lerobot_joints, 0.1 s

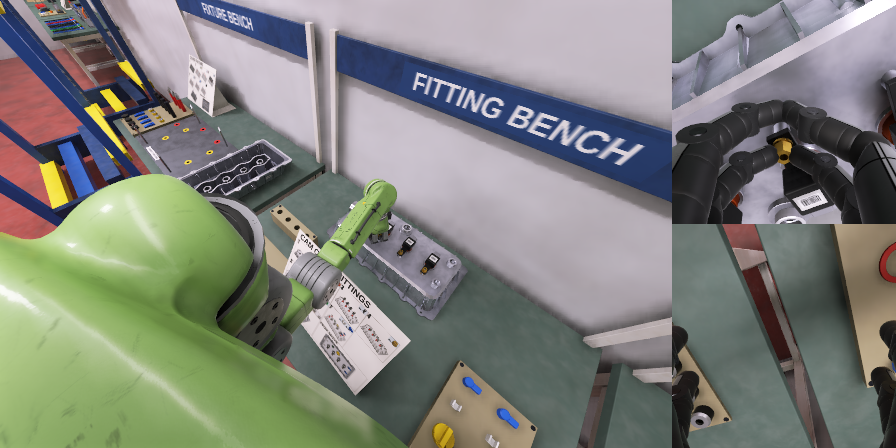R joints 78 -55 96 67 127 139 -16, 147 -494 167, 0 0 -100, 42 91 0, 126, tips 18 -74 147, 18 74 147, -18 74 147, -18 -74 147. L joints 4 -9 70 37 37 -110 -94, 559 221 97, 14 -2 -99, 59 81 7, 0, tips 19 4 145, 18 -6 146, -18 -11 145, -18 11 146. Torso joints 843. Base. Head 38 53. Camera 91 45 807, 47 37 -80, 61 -79 0
{"right_j1.pos": 77.5, "right_j2.pos": -54.6, "right_j3.pos": 96.3, "right_j4.pos": 67.0, "right_j5.pos": 126.8, "right_j6.pos": 139.0, "right_j7.pos": -15.6, "right_grip.pos": 100, "right_thumb_x.pos": 18.4, "right_thumb_y.pos": -73.8, "right_thumb_z.pos": 146.7, "right_index_x.pos": 18.4, "right_index_y.pos": 73.7, "right_index_z.pos": 146.7, "right_middle_x.pos": -18.4, "right_middle_y.pos": 73.7, "right_middle_z.pos": 146.7, "right_ring_x.pos": -18.4, "right_ring_y.pos": -73.7, "right_ring_z.pos": 146.7, "left_j1.pos": 3.5, "left_j2.pos": -9.5, "left_j3.pos": 70.5, "left_j4.pos": 37.3, "left_j5.pos": 37.0, "left_j6.pos": -110.1, "left_j7.pos": -94.1, "left_grip.pos": 0, "left_thumb_x.pos": 18.5, "left_thumb_y.pos": 3.5, "left_thumb_z.pos": 145.3, "left_index_x.pos": 18.4, "left_index_y.pos": -5.9, "left_index_z.pos": 145.5, "left_middle_x.pos": -18.4, "left_middle_y.pos": -10.9, "left_middle_z.pos": 145.2, "left_ring_x.pos": -18.4, "left_ring_y.pos": 11.5, "left_ring_z.pos": 146.4, "t1.pos": 842.7, "forward.pos": 0.0, "left.pos": 0.0, "turn_left.pos": 0.0, "pan.pos": 37.9, "tilt.pos": 53.0}

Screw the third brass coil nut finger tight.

{"right_j1.pos": 77.5, "right_j2.pos": -54.6, "right_j3.pos": 96.2, "right_j4.pos": 66.9, "right_j5.pos": 126.8, "right_j6.pos": 139.0, "right_j7.pos": -15.6, "right_grip.pos": 100, "right_thumb_x.pos": 18.4, "right_thumb_y.pos": -73.8, "right_thumb_z.pos": 146.7, "right_index_x.pos": 18.4, "right_index_y.pos": 73.6, "right_index_z.pos": 146.7, "right_middle_x.pos": -18.4, "right_middle_y.pos": 73.6, "right_middle_z.pos": 146.7, "right_ring_x.pos": -18.4, "right_ring_y.pos": -73.6, "right_ring_z.pos": 146.7, "left_j1.pos": 4.3, "left_j2.pos": -6.8, "left_j3.pos": 66.3, "left_j4.pos": 40.0, "left_j5.pos": 38.1, "left_j6.pos": -111.5, "left_j7.pos": -123.3, "left_grip.pos": 0, "left_thumb_x.pos": 18.5, "left_thumb_y.pos": -19.0, "left_thumb_z.pos": 131.2, "left_index_x.pos": 18.4, "left_index_y.pos": 26.3, "left_index_z.pos": 123.4, "left_middle_x.pos": -18.4, "left_middle_y.pos": 22.3, "left_middle_z.pos": 124.5, "left_ring_x.pos": -18.4, "left_ring_y.pos": -23.5, "left_ring_z.pos": 124.6, "t1.pos": 842.7, "forward.pos": 0.0, "left.pos": 0.0, "turn_left.pos": 0.0, "pan.pos": 37.8, "tilt.pos": 53.0}
